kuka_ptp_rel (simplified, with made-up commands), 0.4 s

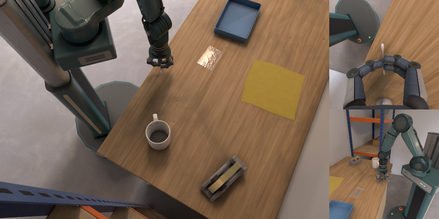R joints -27 86 26 135 0 19 -46, 305 -141 33, 0 0 -100, 97 -24 0, 0, tips 0 -7 107, 10 5 108, -10 5 108. Torso joints 750. Camera 206 -645 853, 7 37 -93, 96 -27 -3

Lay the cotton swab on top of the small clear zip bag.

PTP_REL {A1 -6.00, A2 2.56, A3 -3.08, A4 2.62, A5 -9.39, A6 -6.62, A7 14.18}
GRIP(0.2)
